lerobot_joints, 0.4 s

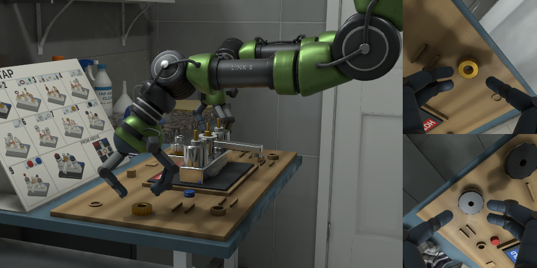R joints 3 7 79 -22 -51 -144, 565 -278 51, 0 0 -100, -86 51 0, 49, tips 0 -34 131, 12 33 132, -12 33 132. L joints -1 1 86 -30 -58 -129, 516 263 45, 0 0 -100, 75 66 0, 46, tips 0 32 130, 12 -31 130, -12 -31 131. Torso joints 821. Base. Camera 52 1174 379, 34 -92 -21, -94 -35 0
{"right_j1.pos": 3.1, "right_j2.pos": 7.0, "right_j3.pos": 79.2, "right_j4.pos": -22.0, "right_j5.pos": -51.4, "right_j6.pos": -144.1, "right_grip.pos": 39, "right_thumb_x.pos": 0.0, "right_thumb_y.pos": -33.8, "right_thumb_z.pos": 130.9, "right_index_x.pos": 11.5, "right_index_y.pos": 32.7, "right_index_z.pos": 132.3, "right_middle_x.pos": -11.5, "right_middle_y.pos": 32.7, "right_middle_z.pos": 132.1, "left_j1.pos": -0.6, "left_j2.pos": 0.6, "left_j3.pos": 85.8, "left_j4.pos": -30.2, "left_j5.pos": -58.2, "left_j6.pos": -128.7, "left_grip.pos": 37, "left_thumb_x.pos": 0.0, "left_thumb_y.pos": 32.2, "left_thumb_z.pos": 129.6, "left_index_x.pos": 11.5, "left_index_y.pos": -31.0, "left_index_z.pos": 130.4, "left_middle_x.pos": -11.5, "left_middle_y.pos": -31.0, "left_middle_z.pos": 130.7, "t1.pos": 821.0, "forward.pos": 0.0, "left.pos": 0.0, "turn_left.pos": 0.0}

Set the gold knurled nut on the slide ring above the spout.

{"right_j1.pos": 3.1, "right_j2.pos": 7.0, "right_j3.pos": 79.2, "right_j4.pos": -22.0, "right_j5.pos": -51.4, "right_j6.pos": -144.1, "right_grip.pos": 39, "right_thumb_x.pos": 0.0, "right_thumb_y.pos": -33.9, "right_thumb_z.pos": 130.8, "right_index_x.pos": 11.5, "right_index_y.pos": 31.9, "right_index_z.pos": 132.3, "right_middle_x.pos": -11.5, "right_middle_y.pos": 33.0, "right_middle_z.pos": 132.2, "left_j1.pos": -0.5, "left_j2.pos": 1.2, "left_j3.pos": 80.1, "left_j4.pos": -31.9, "left_j5.pos": -53.8, "left_j6.pos": -125.7, "left_grip.pos": 24, "left_thumb_x.pos": 0.0, "left_thumb_y.pos": 22.2, "left_thumb_z.pos": 129.6, "left_index_x.pos": 11.5, "left_index_y.pos": -21.0, "left_index_z.pos": 130.4, "left_middle_x.pos": -11.5, "left_middle_y.pos": -21.0, "left_middle_z.pos": 130.7, "t1.pos": 821.1, "forward.pos": -0.1, "left.pos": 0.1, "turn_left.pos": 0.0}
